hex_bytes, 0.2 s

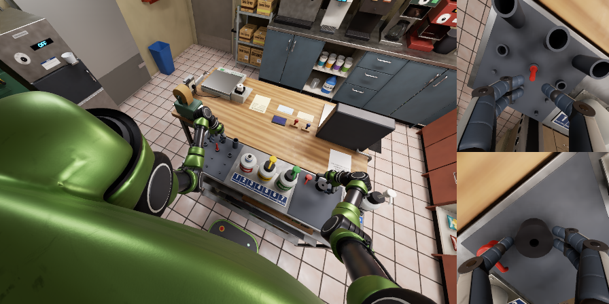R 570 901 294, 1 100 -1, 55 -1 -83, 63, tips 0 -40 146, 12 39 147, -12 39 147. L -76 808 562, -6 100 1, 100 6 -3, 27, tips 0 23 145, 12 -21 147, -12 -22 146. Base. Camera 933, 0 86 51, 100 0 0

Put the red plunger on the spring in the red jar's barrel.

800800800800800800804800800800800800800800800800800803907800800800D91800800800800800800800800800800800800
